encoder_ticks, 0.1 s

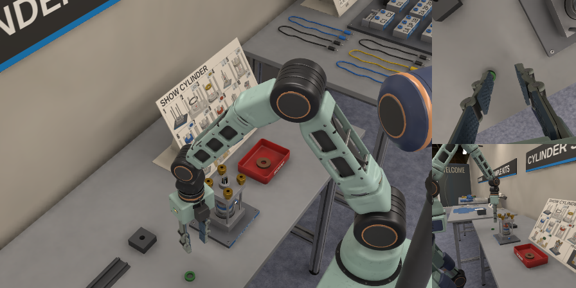R joints -19 28 -6 117 3 36 33, 444 101 101, -1 -2 -100, -36 -93 2, 40. Torso joints 371. Camera -104 858 1289, 40 -62 -67, -85 -53 -1
1831,2369,1984,3375,2082,2457,2420,40,371

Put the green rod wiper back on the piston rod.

1852,2419,2061,3381,2024,2394,2230,40,371
